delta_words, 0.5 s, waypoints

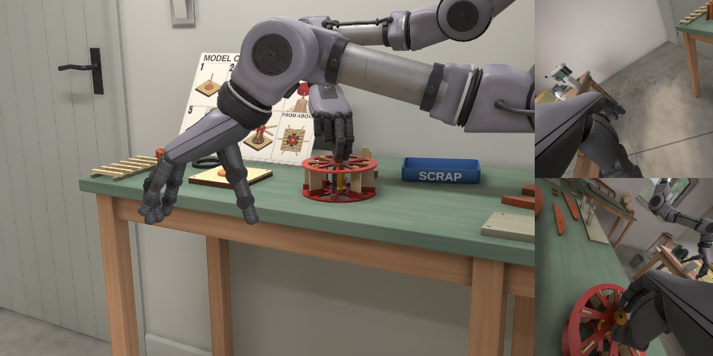R 136 285 1282, 1 100 0, 17 0 -99, 29, tips 16 25 124, 22 69 125, 5 69 125, -11 41 61, -27 38 56. L -84 243 768, 0 100 0, 96 0 -28, 96, tips 15 12 123, 26 -105 124, 5 -106 125, -16 -106 122, -40 -102 103. Base. Camera 1190, -1 25 97, 100 3 0

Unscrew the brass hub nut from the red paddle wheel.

R right 1 near 2 cw 61 open 1t500500500i500500500m500499500r500499505l500500503 L right 0
